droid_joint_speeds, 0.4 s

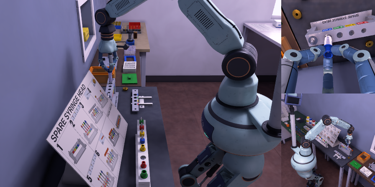R joints 28 33 81 4 59 -77, 491 -267 979, -2 0 -100, 68 73 -1, 13, tips 0 -14 146, 13 7 146, -13 7 147. Torso joints 273. Base. Camera 401 823 1452, -5 -87 -49, -100 5 1

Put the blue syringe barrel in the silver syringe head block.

[-0.01, 0.12, 0.07, 0.01, -0.19, 0.00, 1.00, 0.000, 0.000, 0.000, 0.000, 0.000, 0.000, 0.000, 0.000, 0.000, 0.000, 0.000, 0.000, 0.000]
